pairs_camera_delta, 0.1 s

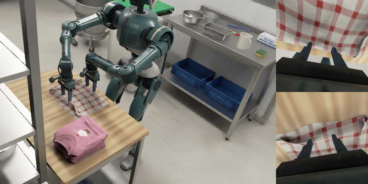R -426 24 1672, -14 81 57, -68 -50 53, 61. L -300 -31 1779, -14 80 59, -69 -50 52, 61. Base. Camera 1892, 14 -80 -58

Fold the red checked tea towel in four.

R: position x=-1 y=+1 z=+0 | L: position x=-1 y=+1 z=+1 rotation rx=+0.1 ry=+0.1 rz=+0.2
